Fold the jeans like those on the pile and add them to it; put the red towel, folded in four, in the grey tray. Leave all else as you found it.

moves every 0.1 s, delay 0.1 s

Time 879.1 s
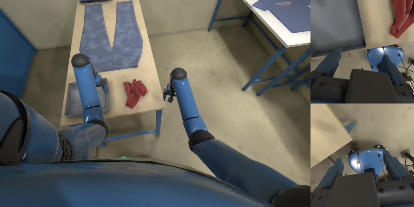C561 R530690363500600500598500479094e547637285 L419676370500600500598500479094e441642298 E512561

hold
E502490
E507465
E513434
E517413
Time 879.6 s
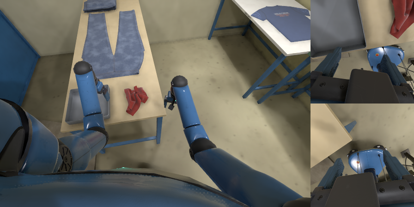C554 R533692360500600500597500477094e548638282 L422677370500600500597500477094e442643297 E513554

E517413
E513435
hold
hold
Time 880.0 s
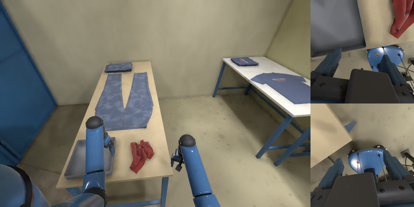C536 R540697354500600500596500471094e551644275 L430683371500600500596500471094e446649296 E517537

L500500500
hold
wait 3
E491503
E468510
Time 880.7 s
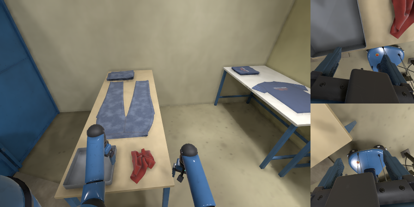C535 R541698354500600500596500471094e551644274 L431683371500600500596500471094e446649296 E517536

E436521
E403532
E378540
E365545
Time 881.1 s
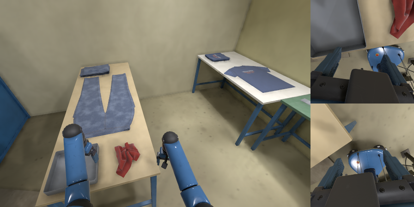C539 R512696360500600500600500493094e540643285 L401682352500600500600500493094e433648283 E504540

E365544
E380540
E407531
E443519
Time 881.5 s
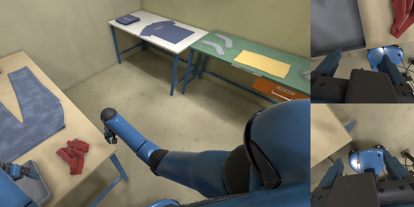C550 R440693347500600500588500548094e504639299 L351679280500600500588500548094e416645239 E471551

hold
hold
hold
hold
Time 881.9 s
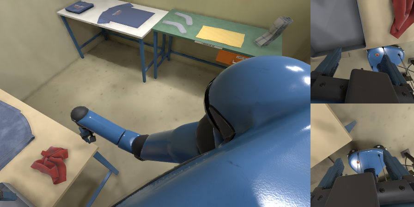C554 R419692334500600500577500564094e491638300 L345678251500600500577500564094e416643223 E460554

hold
hold
R506498504500497500500 L501499501500503500500
R512497508500493500500 L501499502500507500500
R518497512500490500500 L501500503500510500500
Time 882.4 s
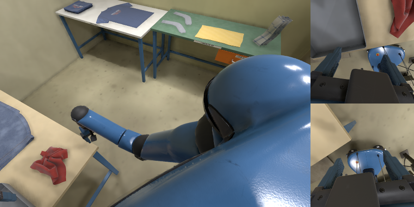C554 R422691335500600500573500568094e493639300 L346677251500600500580500561094e416643223 E460554

R522496515500488500500 L502500504500512500500
R527495518500486500500 L502499505500514500500
R528495520500484500500 L502499505500516500500
R529495521500484500500 L502499505500517500500
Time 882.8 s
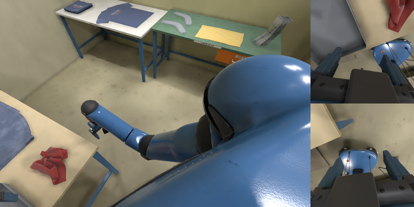C554 R432689343500600500557500582094e500642301 L346677253500600500591500542094e416643224 E460554

R529494521500484500500 L502500506500516500500
R530495520500484499500 L501500506500516500500
R529495520500484499500 L501499505500516500500
R529495520500484499500 L502499505500516500500
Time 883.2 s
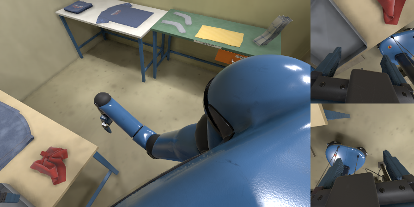C554 R445687352500600499535501594094e506644303 L347677255500600500598500519094e416643225 E460554

R529494521501484500500 L502499505500517500500
R529494521501484500500 L502500505500517500500
R529495520500483500500 L502500505501516500500
R529495520500483500500 L501499506501516500500
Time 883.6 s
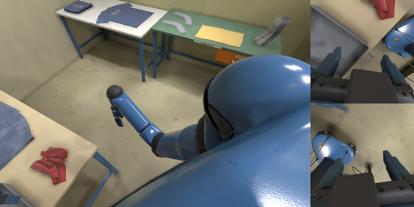C554 R456685360499600500514500599094e510645304 L347677257500600500600500496094e416643226 E460554

R529495520500484499500 L501499506500516500500
R529494521500484499500 L502500505500516500500
R529494521500484500500 L502500505500516500500
R529494520500484500500 L502499505500516500500
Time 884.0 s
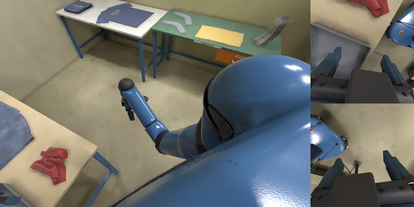C554 R469683369500600499489500599094e514645307 L348677260501600500596500472094e416643227 E460554

R529494520501484500500 L502499505500516500500
R529494521501484500500 L502500505500516500500
R530495521500484499500 L501500505500517501500
R529495520500484499500 L501500505500517500500
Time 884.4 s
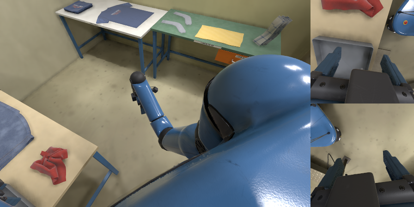C554 R482680378499600500465500594094e518645310 L349677262500600500586500449094e416643228 E460554

R528495520500484500500 L502500506500516500500
R527495519500485500500 L502499505500514500500
R524495516501486500500 L502499504500513500500
R519496512501489500500 L501499503500511500500
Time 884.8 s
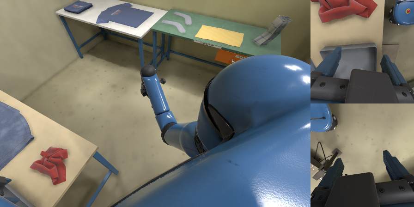C554 R495678388499600500442500581094e522643316 L349677264500600500570500428094e417642229 E460554

R514497510500492499500 L501500502500508500500
R508498505500496499500 L500500501
R502499501 L500500500500501500500
hold
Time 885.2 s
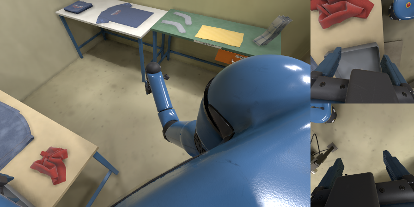C554 R499677390500600500436500576094e523643318 L349677265500600500564500423094e416642229 E460554

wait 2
R500500500
L500500500 B501497502
B503492506
B506486510
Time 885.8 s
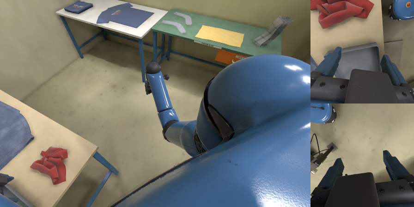C554 R499677391500600500436500577094e523643319 L350677266500600500564500423094e417642230 E460554

B508481514
B510476518
B512471522
B514466526
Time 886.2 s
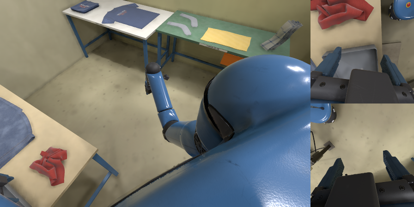C554 R499677390500600500436500577094e523643318 L350677265500600500564500423094e417642229 E460554

B516461529
B519456533
B521452536
L501500502500500500500 B522449539
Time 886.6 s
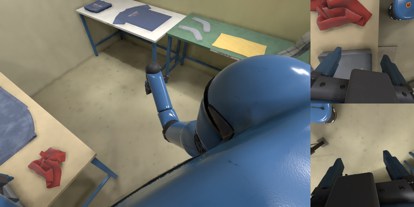C554 R499677391500600500436500577094e523643319 L349677265500600500564500423094e417642230 E460554

B524446541
B525443543
B526440545
B527438548
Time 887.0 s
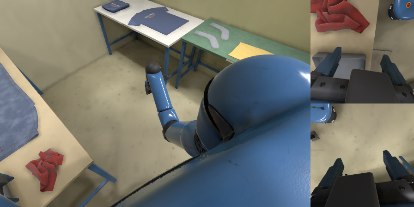C554 R499677390500600500436500577094e523643318 L350677265500600500564500423094e417642229 E460554

B529436549
B529435549
L499500501 B530433550
B530434551
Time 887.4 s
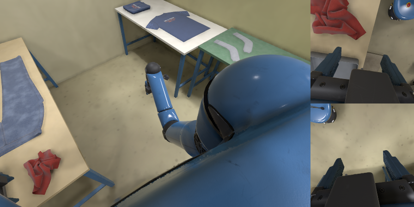C554 R499677390500600500436500577094e522643318 L349677265500600500564500423094e416642229 E460554

B530433551
B529434550
B529435549
B528437548
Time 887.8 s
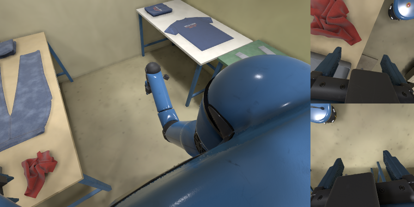C554 R499677390500600500436500577094e522643314 L349677265500600500564500423094e414642227 E460554

B527439547
B526441545
B525443543
B523446541
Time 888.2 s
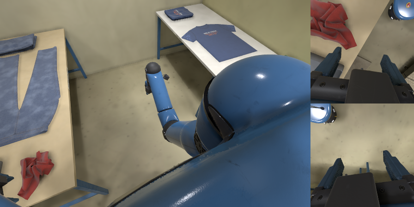C554 R499677390500600500436500577094e522643318 L349677265500600500564500423094e416642229 E460554

B522450538
B520454535
B518458532
B516462529
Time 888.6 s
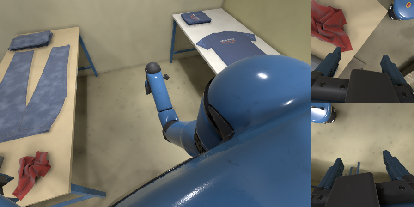C554 R499677390500600500436500577094e522643315 L349677265500600500564500423094e415642227 E460554

B514466525
B511472521
B509477518
B507482513
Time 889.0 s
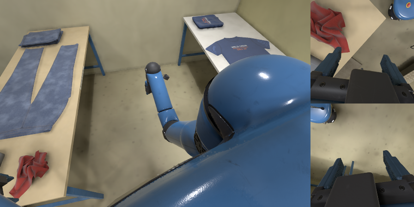C554 R499677390500600500436500577094e522643316 L349677265500600500564500423094e415642228 E460554

B505487509
B503494505
B501498502
B501497501
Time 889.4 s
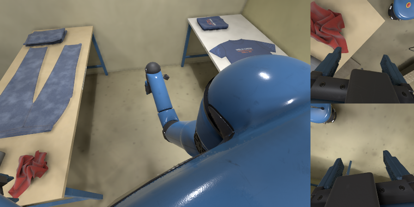C554 R499677390500600500436500577094e522643317 L349677265500600500564500423094e416642228 E460554

B503494503
B506491505
B508488506
B509484508
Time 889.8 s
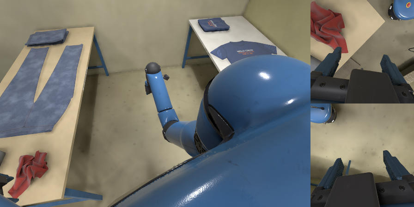C554 R499677391500600500436500577094e523643319 L349677266500600500564500423094e416642230 E460554

B511482510
B513479512
B515476513
B517473515
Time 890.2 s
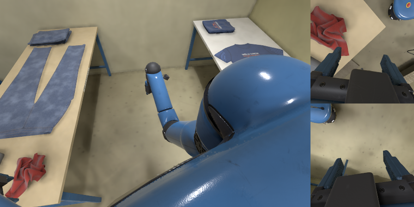C554 R499677391500600500436500577094e523643318 L350677265500600500564500423094e417642229 E460554

B519470516
B520467518
B522464519
B524462521
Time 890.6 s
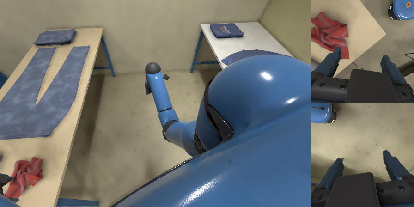C554 R499677390500600500436500577094e523643316 L349677265500600500564500423094e416642228 E460554

B525460522
B526457523
B528455524
B530453526
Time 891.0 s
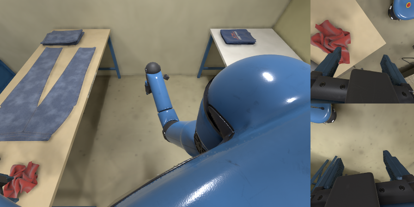C554 R499677391500600500436500577094e523643316 L350677265500600500564500423094e416642228 E460554

B531451527
L500500501 B532449528
B533448529
B534446529
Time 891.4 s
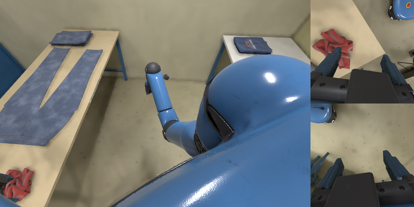C554 R499677390500600500436500577094e522643315 L349677265500600500564500423094e415642227 E460554

B535444530
B536443531
B537443532
B538441532
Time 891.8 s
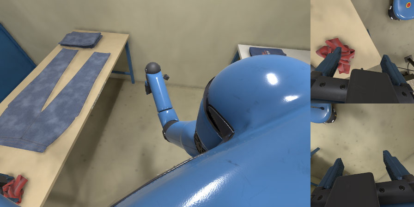C554 R499677390500600500436500577094e522643314 L349677265500600500564500423094e415642227 E460554

B538441532
B538440533
B538440534
B539439534
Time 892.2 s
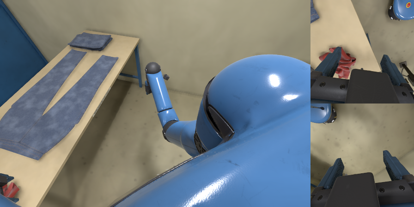C554 R499677390500600500436500577094e523643318 L349677265500600500564500423094e416642229 E460554

B539439533
B539439533
B539439533
B539439533
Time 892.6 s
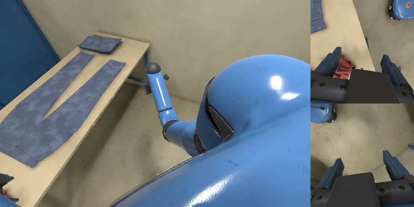C554 R499677390500600500436500577094e522643314 L349677265500600500564500423094e415642226 E460554

B538440533
B537441533
B537441532
B537442532
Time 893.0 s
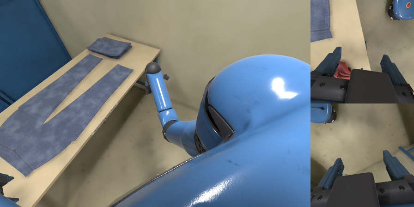C554 R499677390500600500436500577094e522643318 L349677265500600500564500423094e416642229 E460554

B536444531
B535445530
B534446529
B533447529
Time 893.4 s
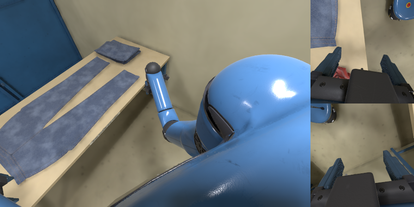C554 R499677390500600500436500577094e522643314 L349677265500600500564500423094e415642226 E460554

B532449528
B531451527
B529454525
B528456524
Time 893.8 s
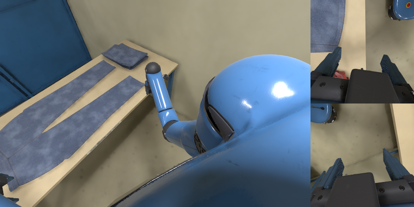C554 R499677390500600500436500577094e522643318 L349677265500600500564500423094e416642228 E460554

B527457523
B525459522
B523462521
B522465519
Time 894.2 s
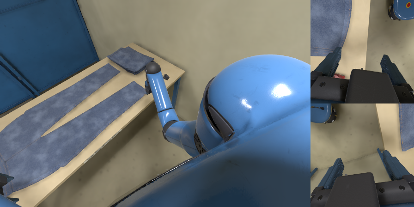C554 R499677390500600500436500577094e523643315 L349677265500600500564500423094e416642227 E460554

B521467518
B518470517
B516473515
B515476513
